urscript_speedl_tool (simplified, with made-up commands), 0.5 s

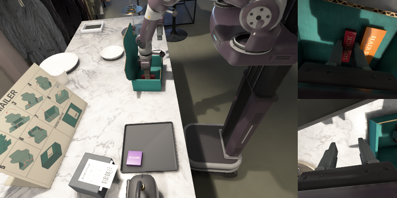R 25 504 993, 0 100 1, -12 1 -99, 51. L -59 641 792, 0 100 0, -10 0 -100, 26. Base. Camera 663, -6 73 69, 100 8 0

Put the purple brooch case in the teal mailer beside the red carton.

right: speedl(in_tool([0.000, 0.000, 0.000, 0.00, 0.00, 0.00]), a=5)
right: rq_move(117)
left: speedl(in_tool([-0.001, -0.001, -0.163, 0.00, 0.00, 0.00]), a=5)
left: rq_move(183)
set_base([0.000, 0.000, 0.000])
